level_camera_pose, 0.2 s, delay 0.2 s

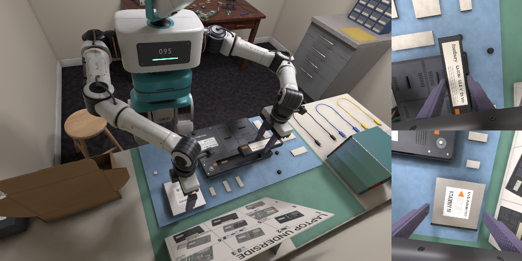R 18 700 287, 0 100 0, 37 0 -93, 128. L 350 670 492, -1 100 0, 37 0 -93, 49. Base. Camera 1631, 7 77 63, 100 -9 0
R504675322500600500537500407128 L587667373499600500537500407049 B500500500

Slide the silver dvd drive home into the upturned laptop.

R504676321499600502537502407128 L587667373499600500537500407038
